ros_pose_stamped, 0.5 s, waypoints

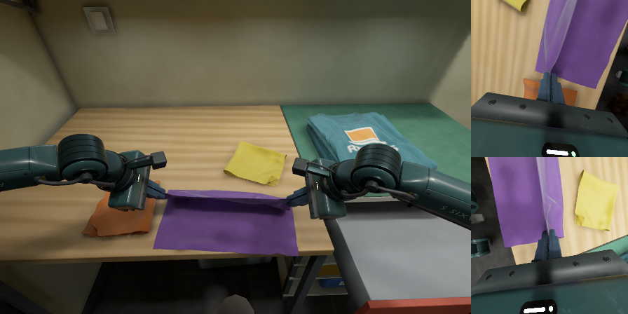R 456 -132 880, 37 41 -83, 91 1 41, 2. L 474 181 884, 41 -27 -87, -90 -1 -43, 2. Base. Head 0 40. Camera 114 0 1297, 77 0 -64, 0 -100 0
right_pose: {position: {x: 0.4557, y: -0.1320, z: 0.8799}, orientation: {x: 0.642, y: 0.710, z: 0.290, w: 0.000}}
right_gripper: {position: 0.0019}
left_pose: {position: {x: 0.4745, y: 0.1806, z: 0.8838}, orientation: {x: -0.664, y: 0.702, z: -0.250, w: 0.059}}
left_gripper: {position: 0.0020}
base: {forward: 0.0000, left: 0.0000, turn_left: 0.000}
head: {pan: 0.001, tilt: 0.698}

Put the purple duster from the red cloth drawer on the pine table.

right_pose: {position: {x: 0.4174, y: -0.1316, z: 0.8505}, orientation: {x: 0.634, y: 0.710, z: 0.307, w: 0.019}}
right_gripper: {position: 0.0000}
left_pose: {position: {x: 0.4331, y: 0.1827, z: 0.8539}, orientation: {x: -0.658, y: 0.702, z: -0.262, w: 0.077}}
left_gripper: {position: 0.0003}
base: {forward: 0.0000, left: -0.0001, turn_left: 0.000}
head: {pan: 0.000, tilt: 0.696}
